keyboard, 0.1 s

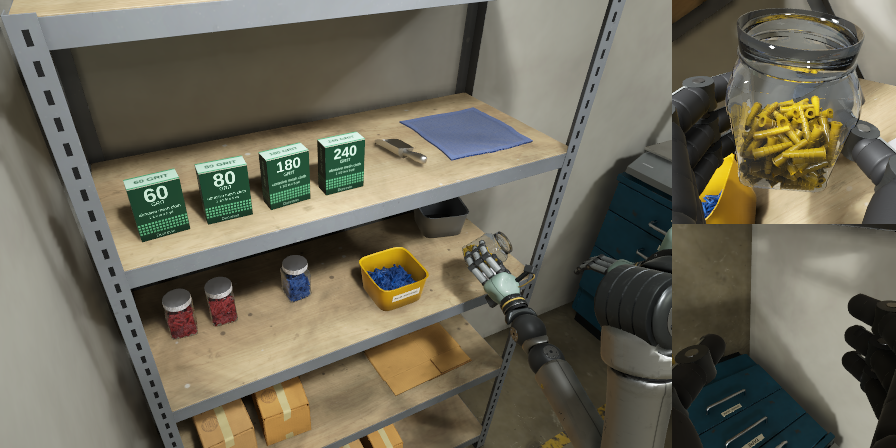R 728 929 1010, -28 76 58, -49 -64 59, 86, tips 0 -53 145, 23 51 146, 0 52 147, -23 52 147. L 388 801 981, -21 -18 96, 76 58 28, 62, tips 0 44 145, 23 -36 147, 0 -36 147, -23 -36 147. Camera 957, 0 58 81, 100 0 0

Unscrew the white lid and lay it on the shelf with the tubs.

R> d7 r1 x1 L> a6 r5 w16 k1 j1 x15
